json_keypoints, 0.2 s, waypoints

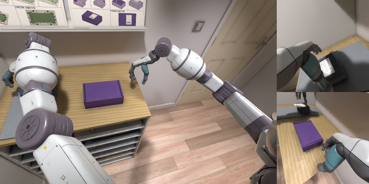R 768 -89 1022, -30 11 -95, 84 49 -21, 58, tips 21 19 153, 29 97 155, 6 97 154. L 969 494 1003, 0 0 -100, -2 -100 0, 119, tips 22 22 147, 30 -139 148, 6 -139 149. Base. Camera 226 276 1630, 55 -39 -74, -44 -89 14
{"right": {"points": [803.8, -102.0, 1135.4, 735.1, -107.8, 1029.7, 801.0, -69.2, 1013.6], "thumb": [21.3, 18.6, 153.1], "index": [29.5, 97.2, 154.9], "middle": [5.9, 96.9, 154.3]}, "left": {"points": [969.0, 493.6, 1123.4, 968.1, 424.5, 1003.2, 970.5, 563.4, 1003.6], "thumb": [21.9, 22.3, 146.6], "index": [30.1, -138.8, 148.3], "middle": [5.8, -139.1, 149.1]}, "base": [0.0, 0.0, 0.000]}

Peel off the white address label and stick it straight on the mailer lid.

{"right": {"points": [803.9, -102.0, 1136.1, 735.5, -108.1, 1030.2, 801.7, -69.5, 1014.1], "thumb": [21.4, 18.4, 153.1], "index": [29.5, 97.5, 154.9], "middle": [5.9, 96.3, 154.2]}, "left": {"points": [969.0, 493.1, 1124.4, 966.3, 423.9, 1004.2, 970.7, 562.8, 1004.5], "thumb": [22.2, 21.9, 146.9], "index": [30.2, -136.8, 149.3], "middle": [6.0, -138.7, 149.3]}, "base": [-0.1, 0.0, 0.000]}
